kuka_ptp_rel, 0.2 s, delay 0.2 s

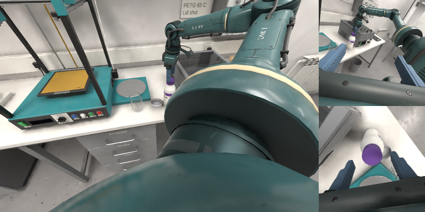R joints 15 109 -31 95 -72 73 162, 331 -569 1065, 0 0 -100, -24 97 0, 73. L joints 41 23 -7 108 -60 88 -25, 382 84 1271, -25 -96 -7, -95 24 20, 100. Torso joints 486. Camera 73 -67 1415, 38 -58 -72, -84 -55 0

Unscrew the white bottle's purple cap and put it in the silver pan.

R: PTP_REL {A1 -0.07, A2 -0.12, A3 -0.17, A4 -0.02, A5 -0.10, A6 -0.23, A7 -0.01}
